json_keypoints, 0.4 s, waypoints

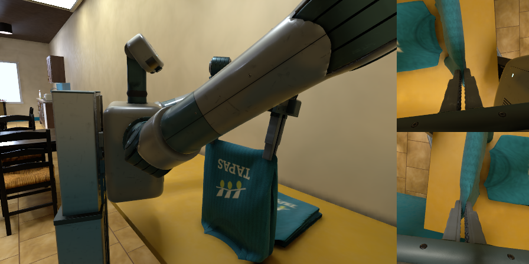R 389 -269 1126, -17 1 -99, 92 37 -15, 8. L 308 -63 1126, -12 -12 -99, -92 -36 15, 7. Base. Camera 6 -746 1293, 33 93 -18, 94 -33 3
{"right": {"points": [409.6, -270.1, 1244.5, 376.8, -274.5, 1128.4, 402.0, -264.4, 1124.1]}, "left": {"points": [321.6, -48.8, 1244.5, 295.3, -68.1, 1128.2, 320.0, -58.5, 1124.2]}, "base": [0.0, 0.0, 0.000]}

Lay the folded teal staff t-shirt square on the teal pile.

{"right": {"points": [421.3, -266.1, 1240.6, 389.1, -270.2, 1124.3, 413.9, -260.3, 1120.2]}, "left": {"points": [333.7, -44.6, 1240.5, 307.6, -63.7, 1124.2, 331.9, -54.3, 1120.2]}, "base": [0.2, -0.7, 0.000]}
